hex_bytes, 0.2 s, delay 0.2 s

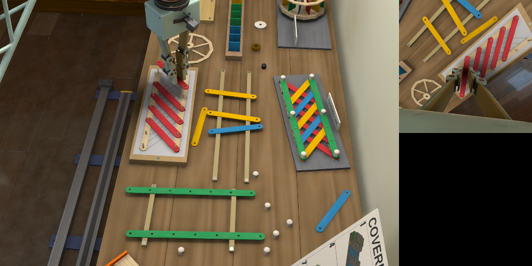R -69 997 1170, 1 100 1, -80 1 -60, 17. Camera 1079, 0 73 69, 100 0 0

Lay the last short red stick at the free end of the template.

8007F580E800800800EAE
